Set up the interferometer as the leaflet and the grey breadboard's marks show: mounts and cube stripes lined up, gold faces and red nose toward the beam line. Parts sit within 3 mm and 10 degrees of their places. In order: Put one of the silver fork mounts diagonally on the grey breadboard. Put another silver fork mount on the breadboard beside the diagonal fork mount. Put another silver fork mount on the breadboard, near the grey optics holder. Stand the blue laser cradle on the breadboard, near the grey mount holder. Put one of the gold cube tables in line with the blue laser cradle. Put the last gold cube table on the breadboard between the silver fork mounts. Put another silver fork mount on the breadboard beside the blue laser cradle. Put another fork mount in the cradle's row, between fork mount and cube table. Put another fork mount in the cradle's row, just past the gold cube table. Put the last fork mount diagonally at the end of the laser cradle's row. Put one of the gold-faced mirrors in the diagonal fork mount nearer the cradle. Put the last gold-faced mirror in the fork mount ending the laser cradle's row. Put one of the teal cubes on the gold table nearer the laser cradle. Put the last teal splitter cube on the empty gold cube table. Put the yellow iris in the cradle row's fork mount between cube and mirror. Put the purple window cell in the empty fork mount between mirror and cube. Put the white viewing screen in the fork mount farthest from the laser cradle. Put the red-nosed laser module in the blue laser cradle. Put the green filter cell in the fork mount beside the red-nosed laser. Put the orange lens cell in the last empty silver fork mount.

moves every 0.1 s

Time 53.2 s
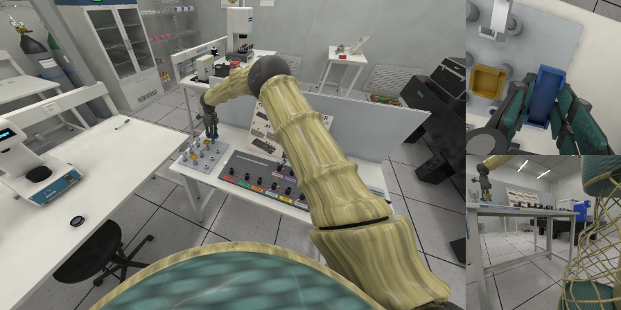C545 R463653451500600500539500592030e522537363

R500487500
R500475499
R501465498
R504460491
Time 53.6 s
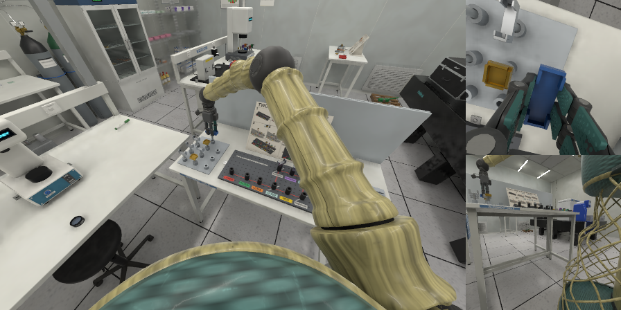C545 R463643451500600500539500592031e523530361

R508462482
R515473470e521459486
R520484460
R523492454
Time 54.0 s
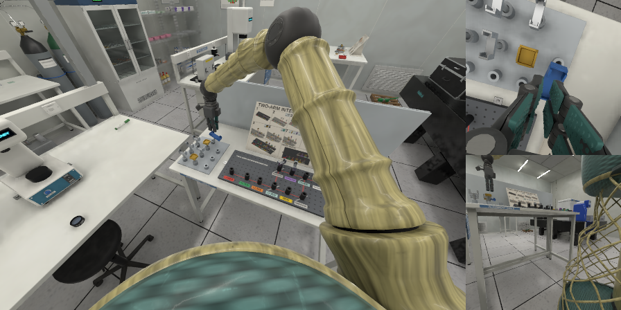C545 R469631439500600501539499592000e531512355

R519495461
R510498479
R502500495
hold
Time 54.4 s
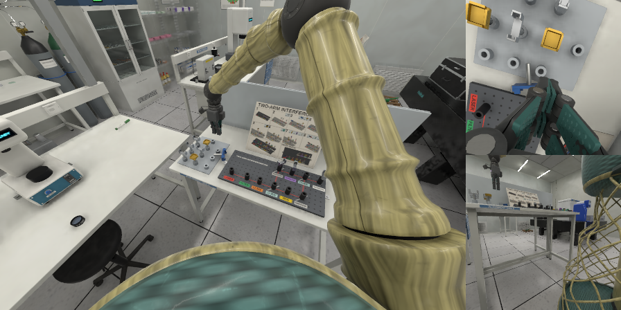C545 R474630429500600501539499592000e535503351

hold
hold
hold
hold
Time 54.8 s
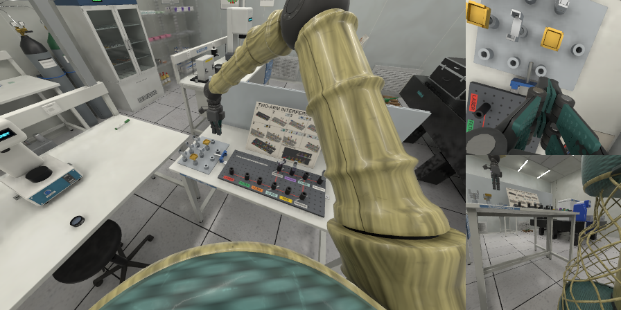C545 R474630429500600500539500592000e535504351

hold
R500495499501500501540
R500491498502500503540
R502489496503499506540
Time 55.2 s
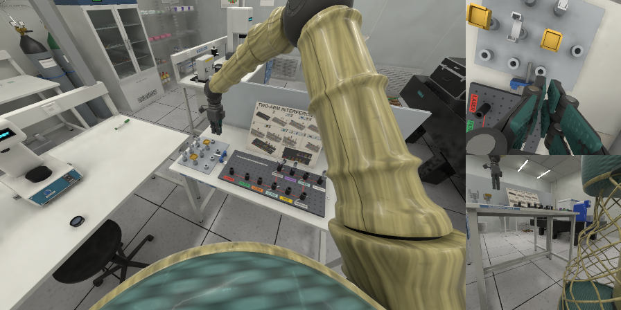C545 R474629429499600501539499592006e537502350

R505492493503499509540
R508501489504499512540
R509511486506499514540
R509516485506498516526
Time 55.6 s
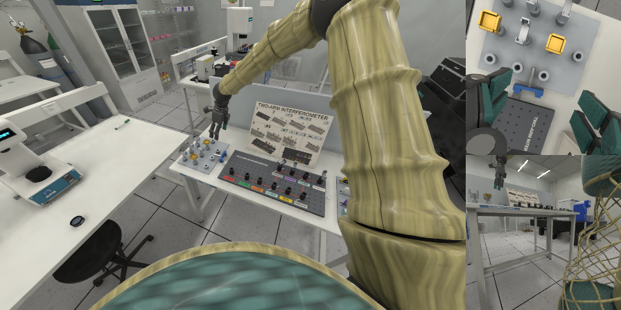C545 R477629425482598508538500593094e550498349

R509518484506498517500
R508521486507498518500
R506523488507498518500
R504526492506498518500
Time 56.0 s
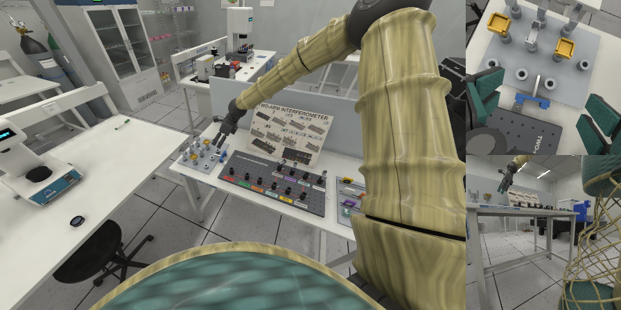C545 R480637419458589516535500594104e572505351

R501526496506499517500
R501523499505499515500
R500519500504499512500
R500519500503499508500
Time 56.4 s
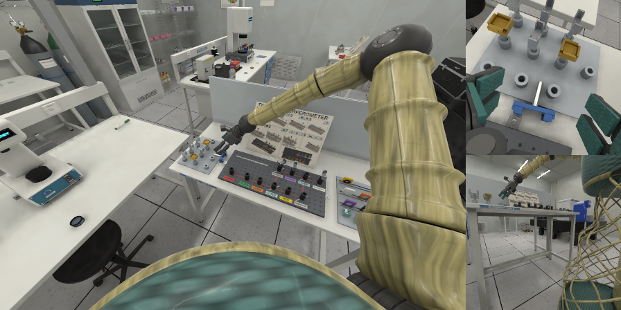C545 R480647418440577522534500594104e591523356

R499521500
R499519500500500502500
R499514499
R500507499
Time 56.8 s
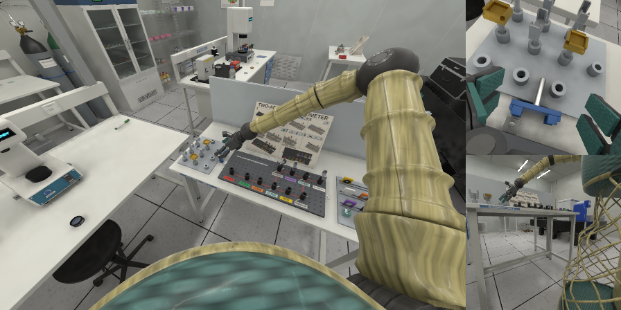C545 R481654418437574522533500594104e595532358

hold
hold
hold
hold
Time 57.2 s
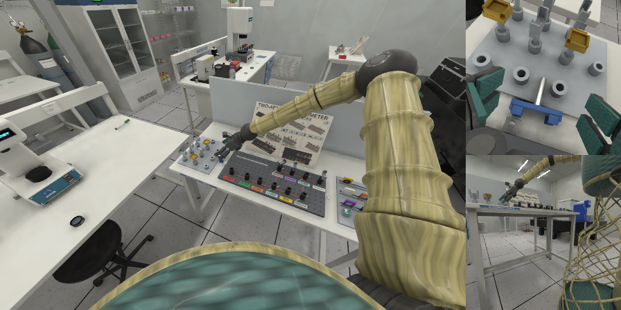C545 R480655418436574522533500594104e595533358

R500503499501500500500
R500506499501500501500
R500510499
R500512500501499501500
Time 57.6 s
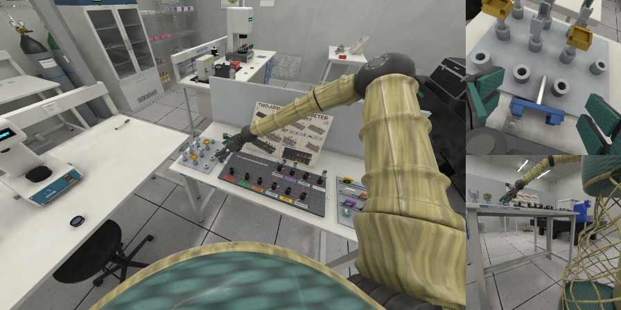C545 R481658417436573523533500594104e595535359

R500512500
R500512500
R499509500
R499507500
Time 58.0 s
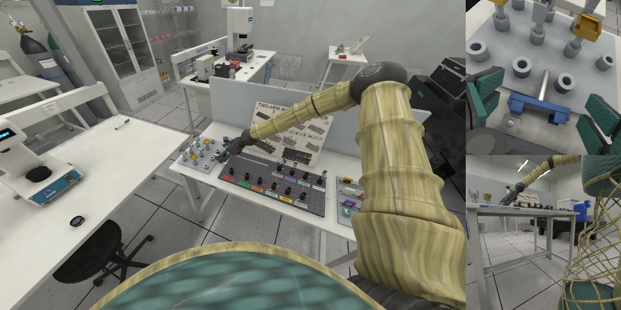C545 R480663417435573523532499595104e596540360

hold
hold
R500500499500500500460
R500500499500500500460
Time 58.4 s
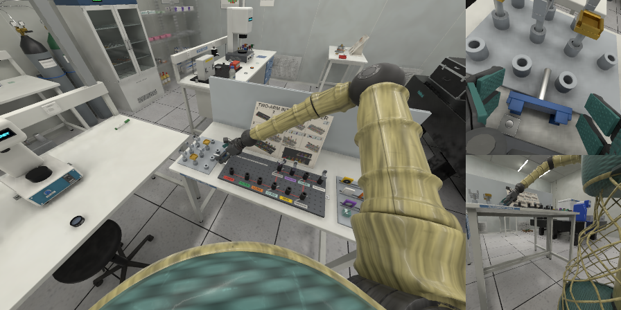C545 R481664417435573523532499595099e595541360

R500500500500500500460
R500500500500500500460
R499499500500500500490
R499494500500500500490
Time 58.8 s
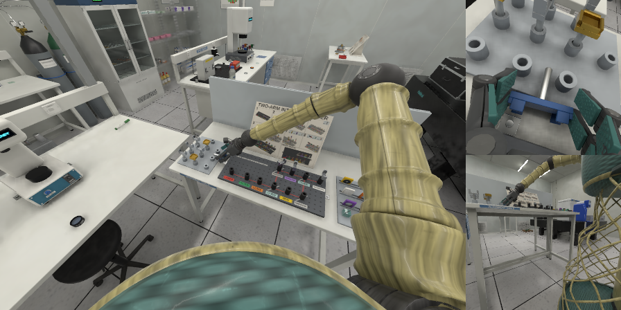C545 R481664417435573523532499595080e596541360

R499486500500500500490
R500475499
R500468499
R500471499499498498500
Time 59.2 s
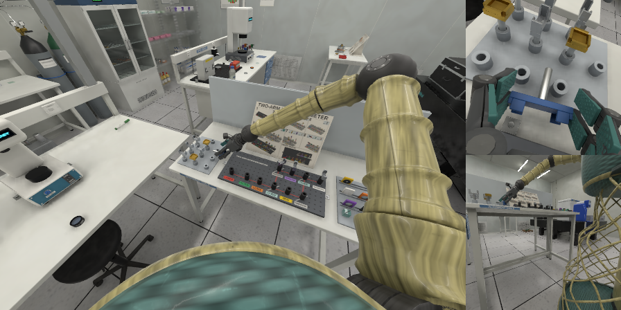C545 R481655417435573523533499595080e596534358

R500478499498495495500
R500482500498492492500
R500482500497489489500
R500481499497488487500
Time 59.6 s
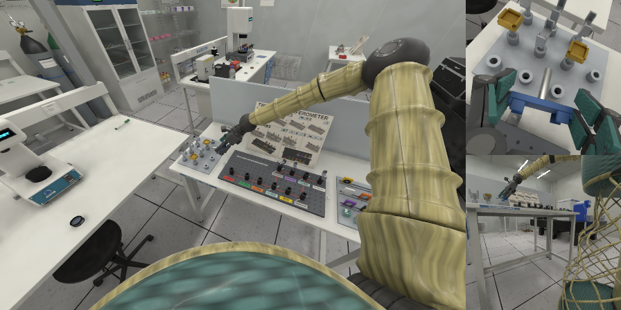C545 R481646417442580513522500598080e594526356

R500480499498487486500
R499480499498486486500
R500481499499486486500
R501481498500487485500
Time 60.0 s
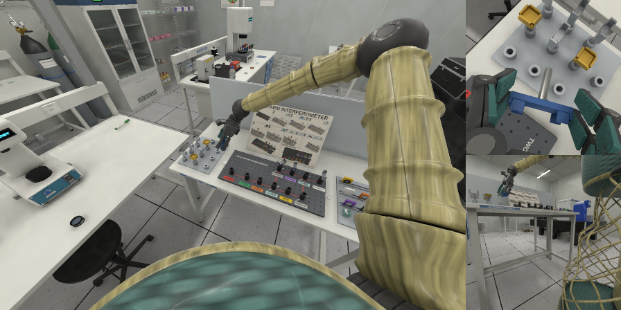C545 R481638416457590501502500600080e585518355

R502481496500487485500
R502481493501487486500
R503484490502486486500
R505487487503486485500e476479492
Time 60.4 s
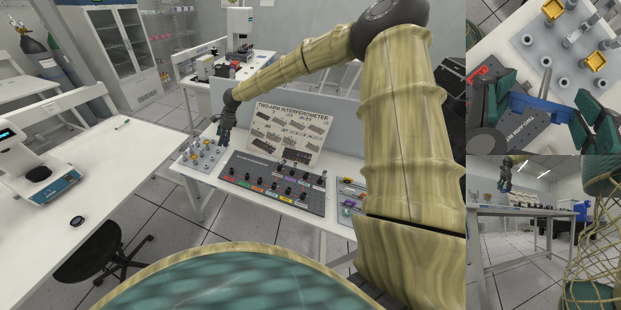C545 R482630414477597496482499598080e574508352

R505490484503487485500e476479491
R505494482504487486500e474477489
R506497481504486486500
R506498481505486487500
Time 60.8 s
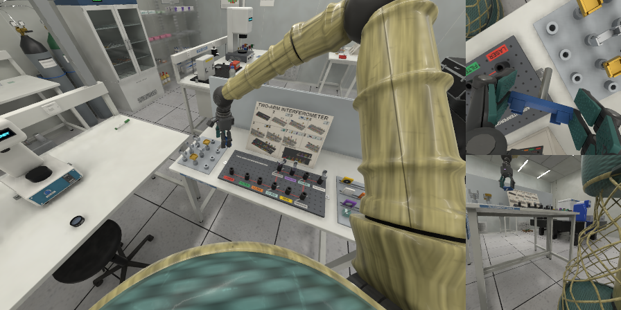C545 R485627407498600500462500593080e564499348

R506499482506486487500
R506500481507487487500
R506499481507487487500
R506499481508487488500
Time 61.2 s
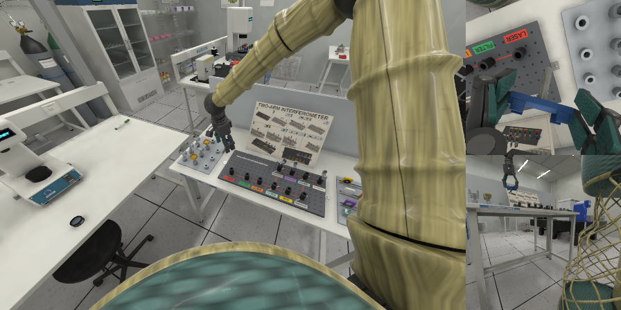C545 R488627399516598511444499583080e551489341

R506499482508487488500
R506499482509487489500
R505499482509487490500e463481475
R506500481510486490500e459482473
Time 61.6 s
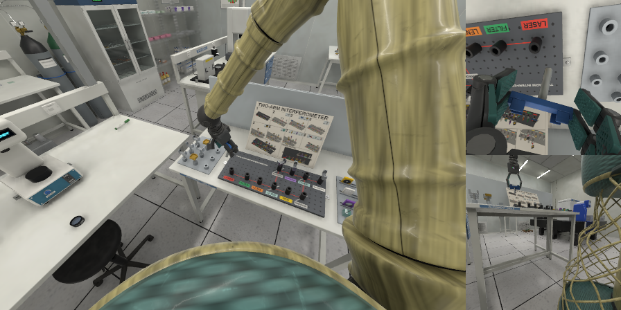C545 R490627391527592528429499570080e536479331

R506501481510486490500e454484470
R505504483511487491500e448488469
R504507484511487491500e456496478
R504510487511488492500e470504491
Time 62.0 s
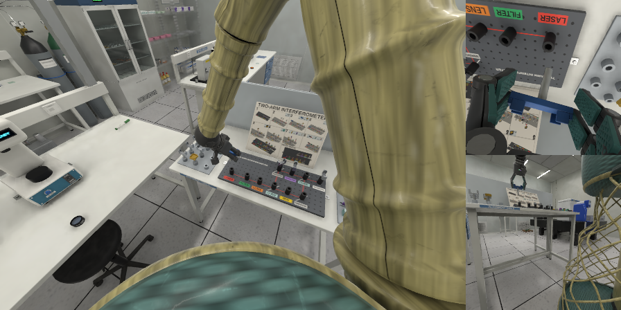C544 R493629384531582549416500554080e516475319

R503514491511488493500e482511504
R502516494509490495500e494516516
R500517496507492497500e505519524
R500518498e512520528
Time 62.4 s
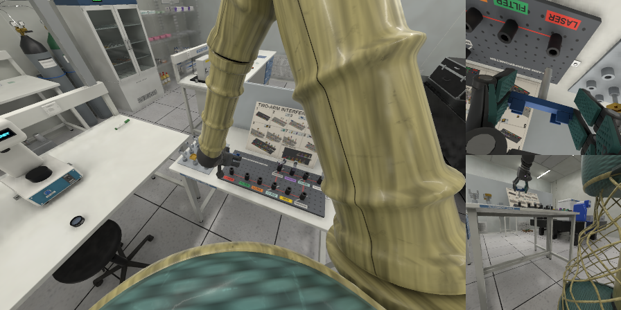C545 R494635381529572563409500542080e512481324

R501518499502499500500e507519523
R500512500e500512512
R499506500e498506505
R499502499
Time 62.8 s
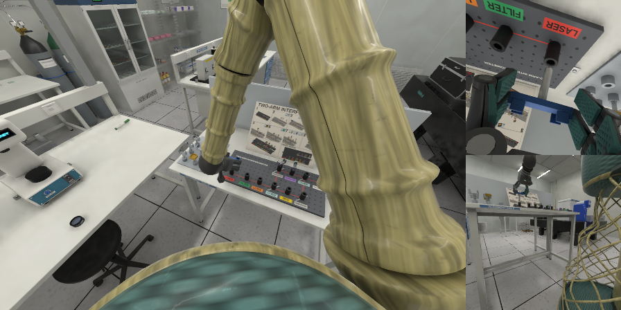C545 R494641380528571565408500540080e514486331

hold
hold
hold
R499503500500500499500
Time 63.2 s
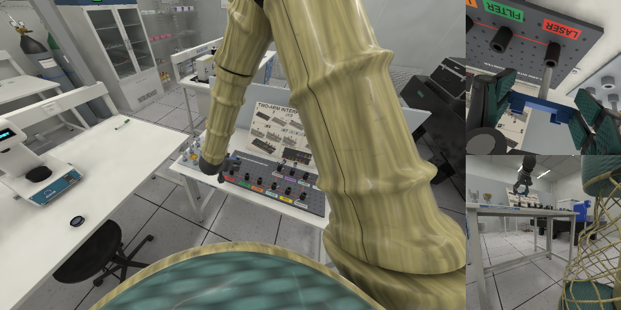C545 R494642380528571565408500540080e514486331

R499507501501500498500
R499514502e502517516
R500519501e514523526
R501522500e509524523
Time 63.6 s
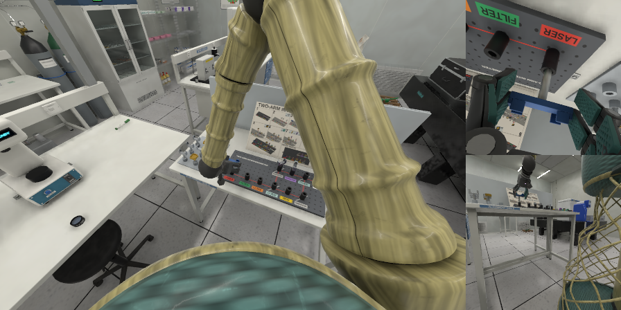C545 R494647381530570566408501540080e515493337

R501522500e499521516
R500516500e494516510
R500511500500500499500e495510506
hold
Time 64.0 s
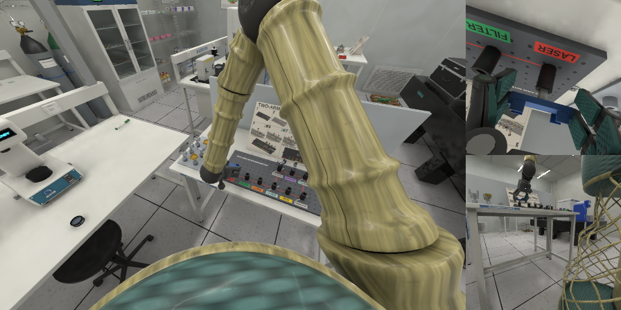C545 R494654381529570566408501540080e514500343

R501501500
hold
hold
R501502500500500500516
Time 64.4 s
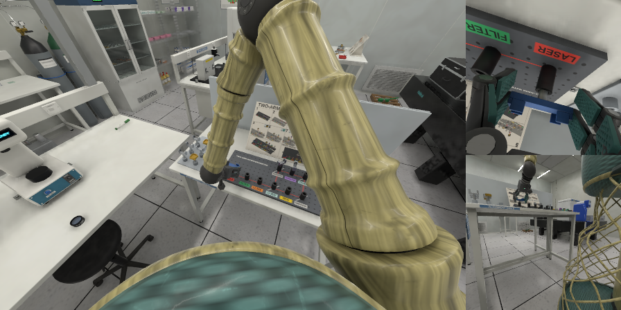C545 R493655381529569566408501540080e514500343

hold
hold
hold
R500496499
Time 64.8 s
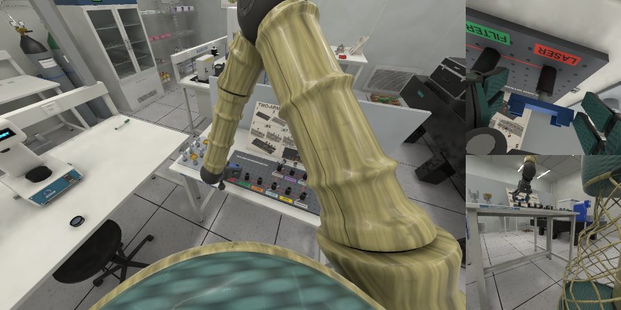C545 R494655381529569566408501540096e514500343

R500492500
R500483500
R499473500
R498466499499500500466e515471482
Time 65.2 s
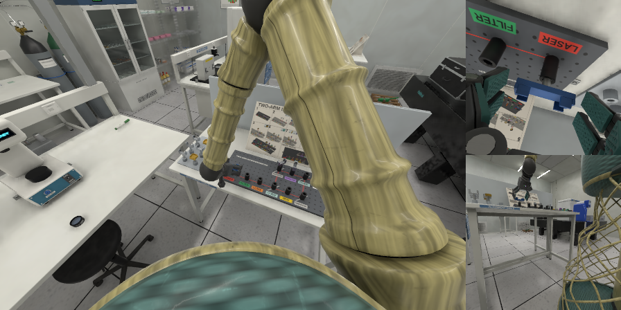C545 R494648381529569566408501540096e515494338

R498464500498500501500
R494467503495500502500
R486474506492500503500
R476484511489500505500e524492499
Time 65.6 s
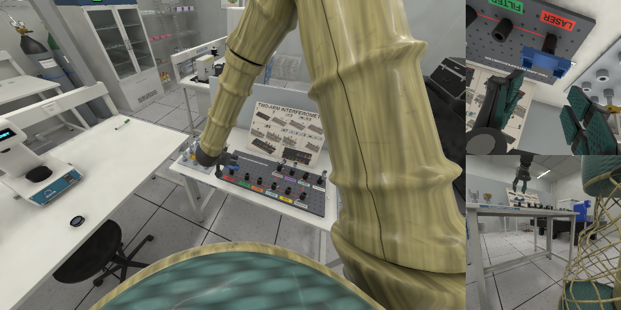C545 R490634382527575561408501539062e524482331

R466493516486500506500e525505511
R460500519484500507500e523515520
R456502520483500508500e522523526
R456501519484500508500e522530531
